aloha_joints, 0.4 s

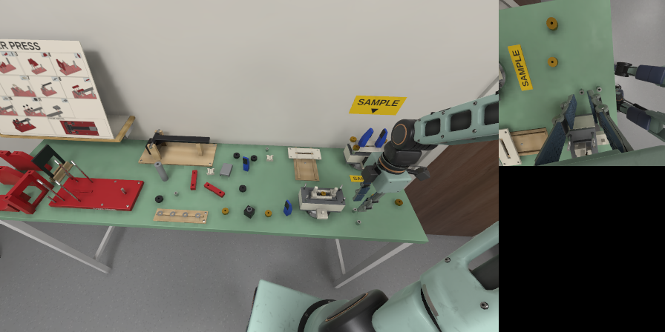R joints 47 29 40 122 -29 39 -97, 419 -85 67, 0 0 -100, -94 -34 0, 27. Torso joints 372. Base. Camera -7 157 653, 61 18 -77, 29 -96 0
[0.813, 0.500, 0.700, 2.133, -0.509, 0.683, -1.687, 0.20, 0.372, 0.000, 0.000, 0.000]

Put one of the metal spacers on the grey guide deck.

[0.746, 0.574, 0.622, 2.143, -0.592, 0.601, -1.619, 0.20, 0.372, 0.000, 0.000, 0.000]
